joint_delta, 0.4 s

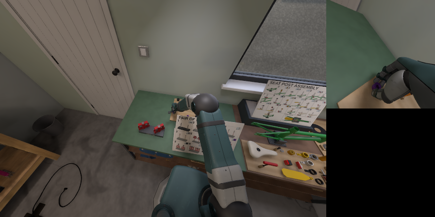R joints -33 61 87 -4 0, 593 366 40, -1 -1 -100, 84 55 -1, 12, tips 15 33 124, 25 59 126, 7 60 125. Torso joints 713. Base. Head 25 52. Camera 9 205 858, 56 26 -79, 42 -91 0

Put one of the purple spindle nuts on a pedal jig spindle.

R454429534560499488t501512496i498493498m500495498 B500500500
